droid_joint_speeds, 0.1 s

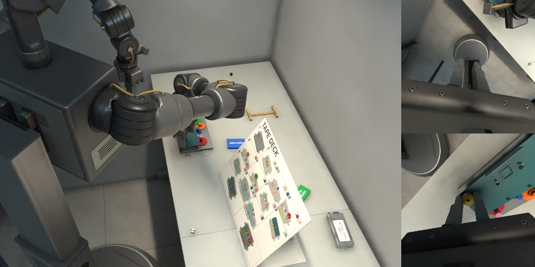R joints 67 19 -100 88 -72 -21 54, 468 -143 56, 0 0 -100, 97 23 0, 22. L joints 109 -2 -105 119 -67 10 10, 372 5 314, 0 0 -100, -34 -94 0, 19. Torso joints 930. Base. Camera -451 -736 1231, 61 34 -72, 50 -87 1

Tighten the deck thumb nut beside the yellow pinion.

[0.08, 0.00, -0.09, 0.06, 0.04, 0.06, 2.36, 1.00, 0.04, 0.01, 0.03, 0.01, -0.01, 0.04, 0.01, 0.83, -0.018, 0.000, 0.000, 0.00]
